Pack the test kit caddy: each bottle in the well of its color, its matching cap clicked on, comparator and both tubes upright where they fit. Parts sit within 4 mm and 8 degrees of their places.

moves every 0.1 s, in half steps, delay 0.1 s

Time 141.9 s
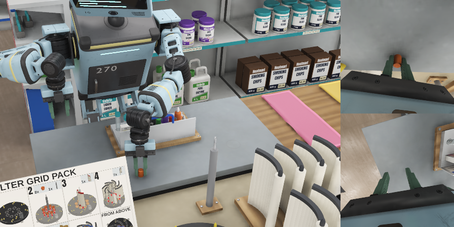C533 R399746614500600500594500535045e327706636 L476784576503595469600500510020e511718660

hold
R502502497500500500494 L500490500e500486500
R504504491 L500476503500498500500
R513510478496500499500 L507454517500492500500
R521516463494500498500 L516438536500484500500
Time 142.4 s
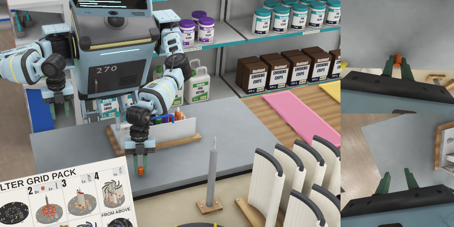C533 R400747612500600500594500535039e327706636 L476780577504595469599500511020e511716660

R531522453494500498500 L527430556500474500500
R536526442492500497500 L531430574502468501500e567428526
R537528438492500497500 L535430582502464501500
R537528438491500496500e533506477 L536432584502464501500
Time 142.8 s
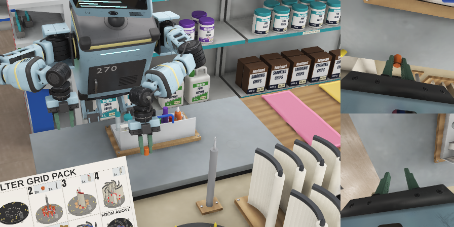C533 R407753599502600494594500535039e335709630 L483763592511595470594500534020e528699666

R537528438491500496500e535504478 L534430583502464501500
R537528438491500496500e534506480 L536432584503462500500
R536528440491500496500 L534438583503462500500
R536528440491500496500 L535448586502462501500
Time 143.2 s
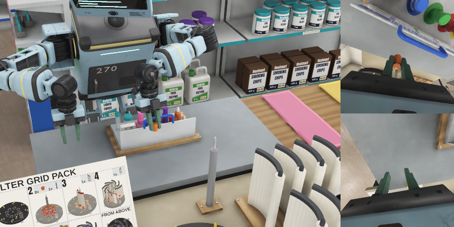C533 R414758587504599489594500535039e341709626 L490750608517595474583500555020e536689673

R536528440491500496500 L535464586502462501500
R537528438491500496500 L535482586501462498500e537472541
R537528438492500497500 L535498586501462498500e535478540
R537526438491500496500 L535510586502462501500e535484540
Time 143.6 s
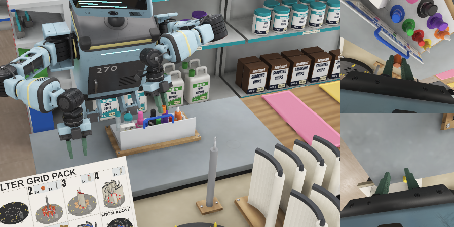C533 R422764574507598483594500535039e350712622 L498744627524595479565500576020e546681682

R537528438490500497500 L535520586502462501500
R537528441491500496500 L535528589502462501500
R537528441491500496500 L535536589502462501500
R533528443492502497500 L533538585503464500500
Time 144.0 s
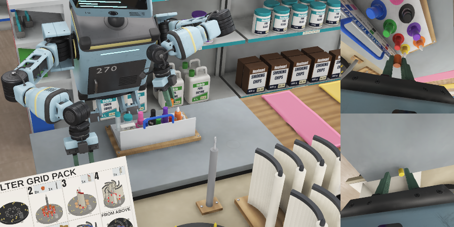C533 R430771559509596475594500535039e363716618 L507750648528595488537501593020e556680692

R529526452492502497500 L529538577503468500500e528506530
R522522462494500498500 L524534566500472500500
R513514478 L516524543500480500500
R507506490497500498500 L506516519
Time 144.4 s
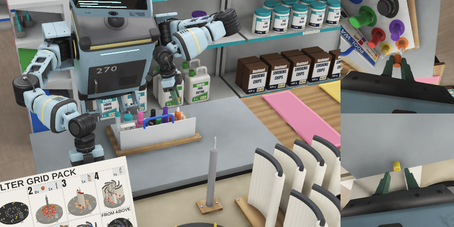C533 R435776550510595472594500535039e372719616 L512757662530595494518500598020e562682698

L501508506
L500502500500500500500
hold
hold
R500500500
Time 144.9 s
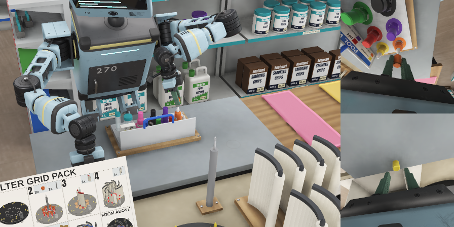C533 R435776550511595471594500535039e371719616 L512758663530595495517500599020e562682698

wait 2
L500502500500500500490
R500502500 L502504501
R500504500 L502514501
R500506500 L503524500
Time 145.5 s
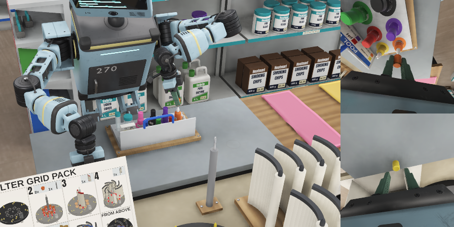C533 R435777550511595471594500535039e371720616 L513759663530595495517500599020e562683698

R500510497 L501530498
R500512497 L500530500
R498514499 L499528502
R500514500 L499528502
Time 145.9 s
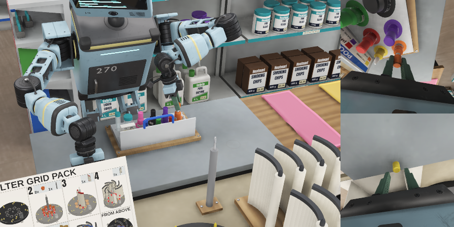C533 R435779549511595471594500535039e372721617 L513766663530595495517500599020e562687695

R500516500 L500526500
R501516498 L500526500
R500518497 L500530500
R501518496 L500536500
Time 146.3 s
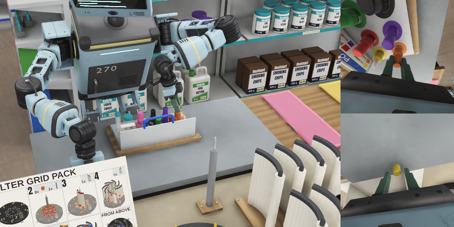C533 R435782550511595471594500535039e372722617 L513767663532595494517501599020e562688694

R501516496
R502514497 L502534501
R502510497 L502522501e503506500
R502506497502500501486 L502508501502500504504e502498504
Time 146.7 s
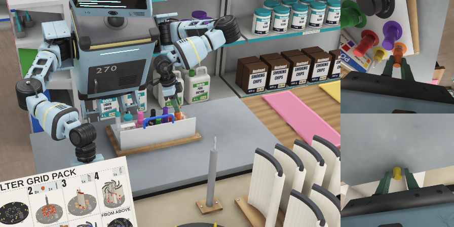C533 R435785549511595471594500535039e373724617 L513767663531595494517501599020e562688694

R501502498 L500494500e503494507
R500502500500500500500 L500484500e500490507
L500484500
hold
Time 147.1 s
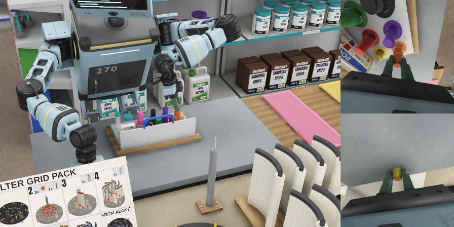C533 R435785549511595471594500535025e373724617 L513765663530595495517500599020e562686696

hold
R500502500500500500475
R500500500
hold
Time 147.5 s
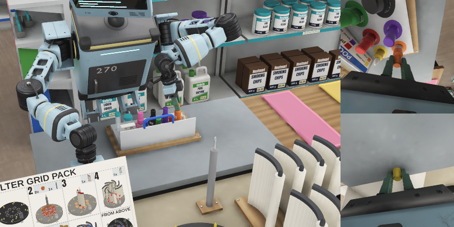C533 R435786549511595471594500535020e373724617 L513765663530595495517500599020e562686696

hold
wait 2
R500490500500500500504 L502508501
R502478504 L502516501500500500511
R511458513500496500500 L502514501
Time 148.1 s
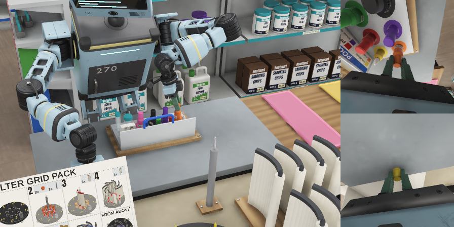C533 R435785549511595471594500535020e373723617 L513766663530595495517500599020e562686695

R522446528500492500500
R543446550500484500500
R559454569500478500500
R566458579502476501500 L500500500
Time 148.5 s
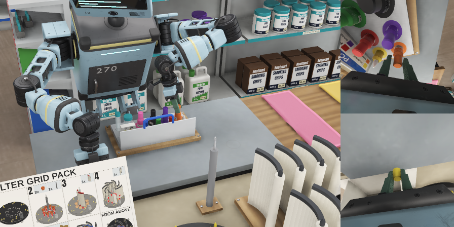C533 R442774557513595472590500543020e372718616 L513767663530595495517500599031e562687695

R568460580502476501500e516474499 L500498500500500500514
R568462580500474500500 L503488500
R570462582500474500500 L507476500500504500500
R570462582500474500500 L520460500500510503500
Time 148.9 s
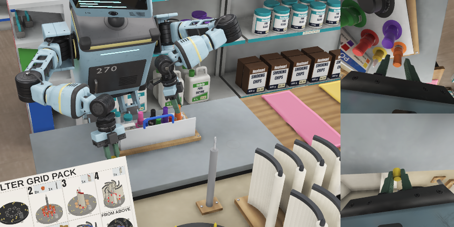C533 R455766572517595474582500557020e374714616 L513766663530595495517500599045e562687696

R570462582500476500500 L536450498501518506500
R570462582500476500500 L554458499501526508500
R570462582503474500500 L568472502503534510500
R570462582503474500500 L572482502505536511500
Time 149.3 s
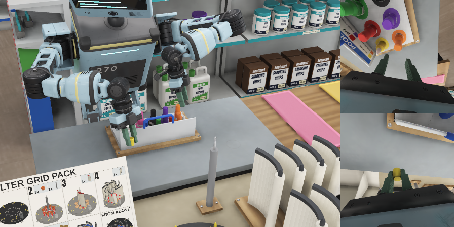C533 R473756592522595479568500573020e386709616 L522756663524597491533500595045e572687713

R568462580500474500500 L571484504506536509500
R567464582500476500500 L569484510504536508500e530542578
R568468583500476500500 L570484513504536508500
R570476584500474500500 L570486518507536507500
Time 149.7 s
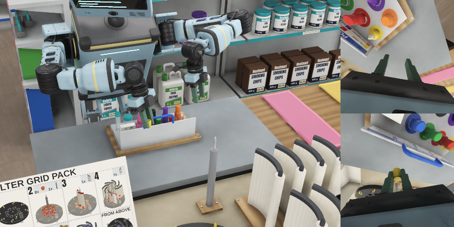C533 R488748610526595484553500585020e399704618 L538753664514598489557501582045e580696731

R570488584500474500500 L568484522508536506500
R572496585501474498500 L567484523508538506500
R572504585501474498500 L566484528510538507500
R570520582500474500500 L566484532510536507500
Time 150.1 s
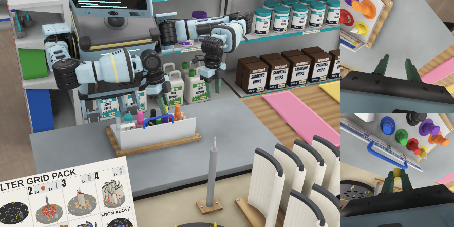C533 R502746626528595488538500593020e410703622 L551750668507599492575500566045e582700741

R563538574500476500500 L564484534508536506500
R552554564501480498500 L560488533509534504500
R541558549501486498500 L552492530509530504500
R525544530500492500500 L535496520506520502500
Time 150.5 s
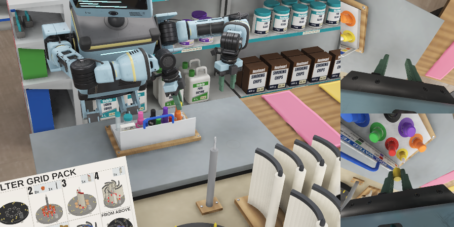C533 R517755644530595494520500598020e426709629 L566746676500600498591500542045e582705751

R511524513500496500500 L519500511503510500500
R502510504 L508502503
hold
hold
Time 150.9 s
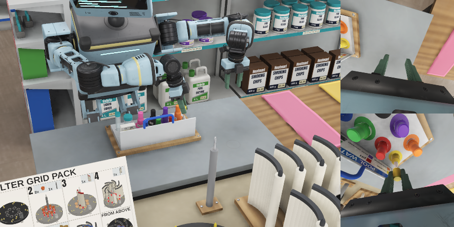C533 R519760647530595495517500599020e428711630 L570746678500600500594500535045e582706752

hold
hold
R501500498500500500490
R501504498
R503514500
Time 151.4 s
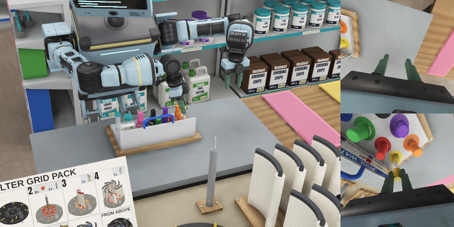C533 R519760647530595495517500599020e428711630 L570746677500600500594500535045e582706752

R502524501
R500530500
R500532500
R500528500
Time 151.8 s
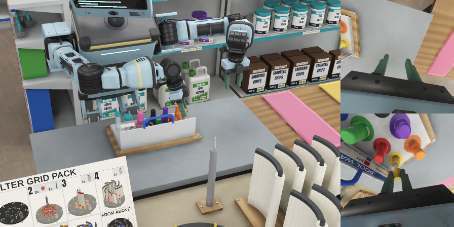C533 R519764647530595495517500599019e428713630 L570746677500600500594500535045e582706752

R500526500
R500524500
R500526500
R500532500
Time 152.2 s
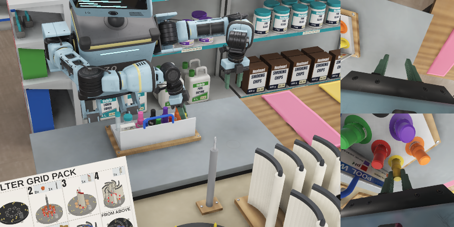C533 R519769647531595495517500599019e428716630 L570746678500600500594500535045e582706752

R500536500500500503500
hold
R500532500
R500520500
R500506500500500503504
